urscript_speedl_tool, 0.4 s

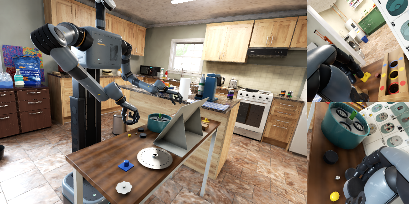R -112 345 862, 0 100 0, 95 0 32, 37, tips 17 20 124, 26 72 125, 6 73 125, -13 42 57. L 232 294 1251, 43 90 -2, -89 42 19, 29, tips 17 -24 124, 26 -70 125, 6 -69 124, -13 -40 66. Camera 451, 2 24 97, 100 -9 0

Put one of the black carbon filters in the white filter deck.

speedl(in_tool([0.062, 0.256, -0.045, -0.01, -0.01, -0.58]), a=5) # right
rq_move(197) # right
set_thumb([0.000, 0.000, 0.000]) # right
set_index([0.000, 0.000, 0.000]) # right
set_middle([0.000, 0.000, 0.000]) # right
set_ring([0.000, 0.000, 0.000]) # right
speedl(in_tool([0.000, 0.000, 0.000, 0.00, 0.00, 0.00]), a=5) # left
rq_move(176) # left
set_thumb([0.000, 0.000, 0.000]) # left
set_index([0.000, 0.000, 0.000]) # left
set_middle([0.000, 0.000, 0.000]) # left
set_ring([0.000, 0.000, 0.000]) # left
